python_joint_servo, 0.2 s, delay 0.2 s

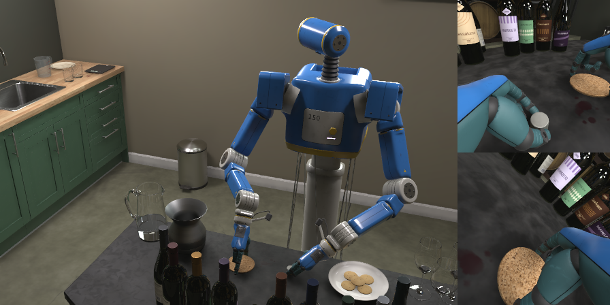R joints 17 26 -27 93 11 -64 35, 586 -184 12, 1 1 -100, 100 -2 1, 67, tips 15 -9 123, 15 101 125, 6 44 72. L joints 24 23 -36 79 61 -38 18, 568 -2 17, -17 -62 -77, -96 27 0, 16, tips 16 -25 125, 15 -68 125, 6 -44 74. Torso joints 795. Base. Camera 1914 236 1127, -85 -30 -44, -33 94 0
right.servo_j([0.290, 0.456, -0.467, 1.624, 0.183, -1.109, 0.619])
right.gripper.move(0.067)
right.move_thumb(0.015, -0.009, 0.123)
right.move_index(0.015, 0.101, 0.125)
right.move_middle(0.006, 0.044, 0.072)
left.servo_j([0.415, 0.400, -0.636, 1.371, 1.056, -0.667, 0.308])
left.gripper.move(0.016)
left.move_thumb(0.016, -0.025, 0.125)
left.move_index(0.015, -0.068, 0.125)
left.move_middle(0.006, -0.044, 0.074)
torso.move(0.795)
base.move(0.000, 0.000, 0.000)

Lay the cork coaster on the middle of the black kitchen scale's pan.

right.servo_j([0.278, 0.459, -0.468, 1.637, 0.178, -1.110, 0.622])
right.gripper.move(0.052)
right.move_thumb(0.015, -0.005, 0.124)
right.move_index(0.015, 0.099, 0.126)
left.servo_j([0.414, 0.409, -0.631, 1.390, 1.051, -0.678, 0.322])
left.gripper.move(0.013)
left.move_thumb(0.015, -0.027, 0.124)
left.move_index(0.015, -0.066, 0.125)
left.move_middle(0.006, -0.044, 0.072)
